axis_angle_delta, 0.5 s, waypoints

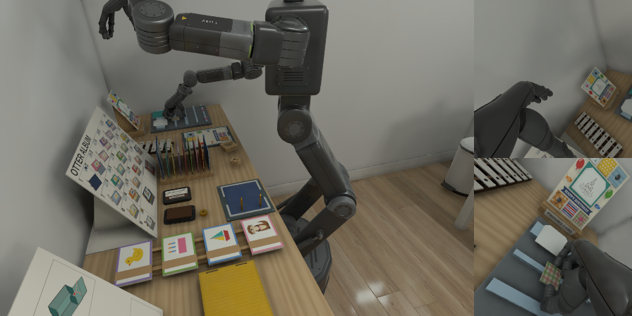R 546 -280 817, 0 0 -100, 93 36 0, 21, tips 16 21 106, 17 70 107, 6 44 73, -10 40 65, -21 39 59. L 562 -6 1268, 1 -5 -100, -100 6 -1, 96, tips 15 12 123, 21 -106 124, 4 -106 125, -13 -107 122, -28 -104 102. Base. Camera 30 986 1419, 14 -83 -54, -99 -13 -5

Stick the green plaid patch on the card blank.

right position: -0.1 0.1 0.3; rotation: 0.51 -0.85 -0.10 0.1; gripper: 0.5; thumb: 0.0 0.3 0.0; index: 0.0 -0.4 -0.1; middle: 0.0 0.0 -0.6; ring: 0.0 0.0 -0.4; little: 0.0 0.0 -0.5
left position: 0.0 0.0 0.0; rotation: -0.99 -0.14 -0.03 0.1
base: 0.0 0.0 0.0
